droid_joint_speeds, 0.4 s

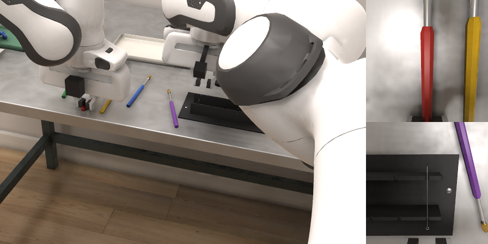R joints 6 73 42 38 -39 81 -154, 794 -73 55, -7 -1 -100, -8 100 0, 16. L joints -17 41 38 108 -36 44 42, 656 158 15, 1 1 -100, 0 -100 -1, 9. Camera -57 -245 516, 81 20 -56, 29 -95 8

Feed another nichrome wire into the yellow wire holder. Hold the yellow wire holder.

[0.00, 0.00, 0.00, 0.01, 0.00, -0.01, 0.00, 0.80, 0.00, 0.00, 0.00, 0.00, 0.00, 0.00, 0.00, 0.73]
